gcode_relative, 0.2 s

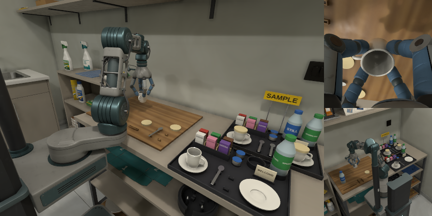R 546 66 1010, 1 0 -100, 83 -56 0, 46, tips 0 -32 157, 32 0 157, 0 33 157, -34 0 157. Base. Camera -165 -596 1319, 75 54 -39, 59 -80 3

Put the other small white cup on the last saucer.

G91 G1 X-14.7 Y-45.2 Z3.9 A0.2 B-0.4 C4.7 S31.8
